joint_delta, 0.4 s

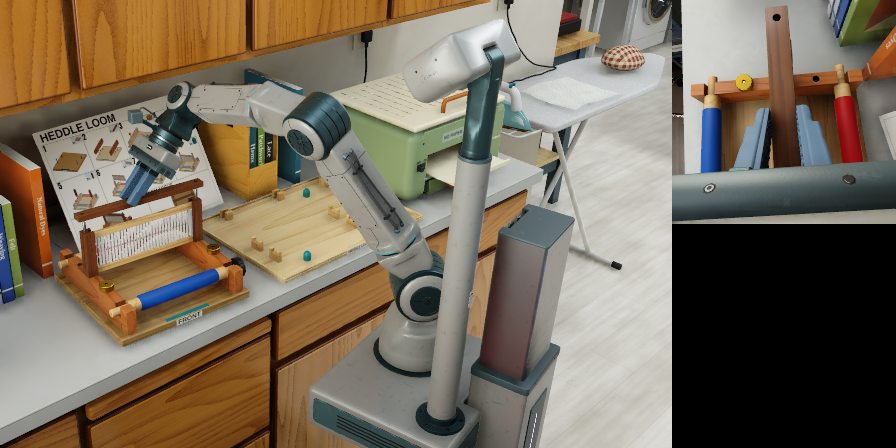R joints -39 30 -48 84 64 75 85, 627 204 224, 18 62 -76, 96 -28 0, 21. Torso joints 496. Base. Camera -546 1293 1017, 47 -75 -47, -83 -55 5

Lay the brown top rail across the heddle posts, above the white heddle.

R506507506513507489482479 B500500500
